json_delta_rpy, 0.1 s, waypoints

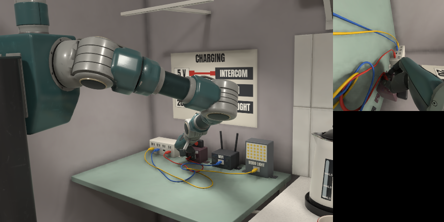R 673 -194 34, 62 -19 -76, 30 95 1, 0, tips 18 36 124, 16 56 125, 6 45 63, -10 43 56, -22 42 51. Base. Camera -595 -589 455, 92 36 -17, 35 -93 -5

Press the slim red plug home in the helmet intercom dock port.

{"arm": {"position": {"x": -1.1, "y": -0.8, "z": 0.7}, "rotation": {"roll": -0.1, "pitch": -0.2, "yaw": -0.2}, "thumb": {"thumb_x": 0.8, "thumb_y": 32.1, "thumb_z": -15.0}, "index": {"index_x": 6.0, "index_y": -29.7, "index_z": -15.6}, "middle": {"middle_x": 0.0, "middle_y": 0.0, "middle_z": -0.1}, "ring": {"ring_x": 0.6, "ring_y": -1.5, "ring_z": 0.2}, "little": {"little_x": 0.6, "little_y": -0.6, "little_z": 0.1}}}
